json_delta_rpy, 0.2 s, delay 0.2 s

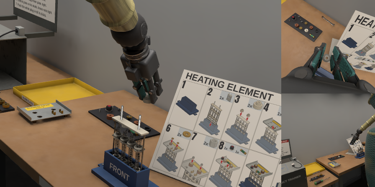R 827 -238 219, 50 25 -83, 45 -89 1, 24. Camera 169 -1254 646, 49 80 -34, 86 -50 9

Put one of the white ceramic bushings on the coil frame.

{"arm": {"position": {"x": -22.8, "y": -33.0, "z": 14.9}, "rotation": {"roll": -0.2, "pitch": -0.1, "yaw": -2.3}, "grip": 0.14}}
